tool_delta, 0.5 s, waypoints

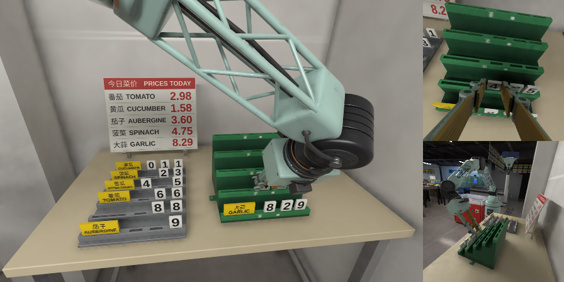R 169 367 507, -6 75 66, 100 -1 10, 39. Base. Camera 456, 1 41 91, 100 -1 0

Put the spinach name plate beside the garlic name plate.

R515500482500500500500 B500500500
